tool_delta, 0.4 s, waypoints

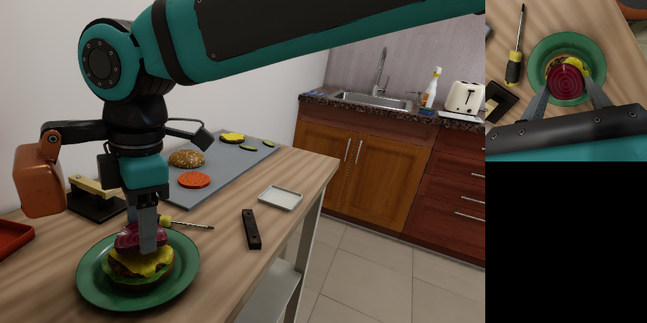R -120 260 343, 0 100 0, 52 0 -86, 62. Camera 331, 3 39 92, 100 -9 0

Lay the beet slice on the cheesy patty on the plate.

R499499515500500500499
